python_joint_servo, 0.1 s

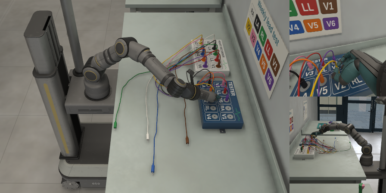R joints 14 39 -37 69 84 60 -22, 620 -226 928, 43 64 -63, 83 -56 1, 0, tips 15 31 90, 15 48 91, 5 36 62. Torso joints 358. Base. Camera 332 -1189 1917, -1 69 -72, 100 1 -1
arm.servo_j([0.248, 0.682, -0.654, 1.207, 1.473, 1.044, -0.382])
arm.gripper.move(0.000)
arm.move_thumb(0.015, 0.031, 0.090)
arm.move_index(0.015, 0.048, 0.091)
arm.move_middle(0.005, 0.036, 0.062)
torso.move(0.358)
base.move(0.000, 0.000, 0.000)

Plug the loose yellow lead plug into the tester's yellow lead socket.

arm.servo_j([0.249, 0.688, -0.648, 1.213, 1.480, 1.037, -0.395])
arm.move_thumb(0.017, 0.046, 0.081)
arm.move_index(0.018, 0.035, 0.083)
arm.move_middle(0.005, 0.036, 0.059)
